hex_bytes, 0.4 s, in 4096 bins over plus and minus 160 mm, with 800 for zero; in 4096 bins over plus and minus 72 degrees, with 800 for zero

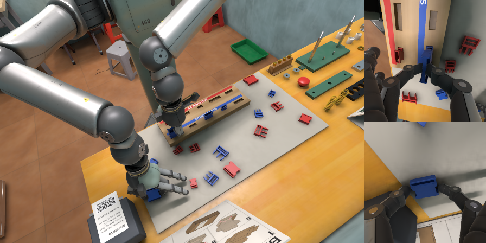R -168 618 184, 2 99 -15, 99 0 14, 46, tips 0 -34 146, 23 103 129, 0 29 147, -23 102 129. L -96 565 389, -9 98 15, 48 17 -86, 0, tips 0 7 143, 23 -78 145, 0 -7 146, -23 -78 145. Base. Camera 646, -10 80 59, 99 12 0

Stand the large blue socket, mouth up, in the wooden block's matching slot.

7F57FE802809800802CC98008008008008008008007C98018008008007FF7EB771800800800FFF800800800800800800800800800800800800800800800
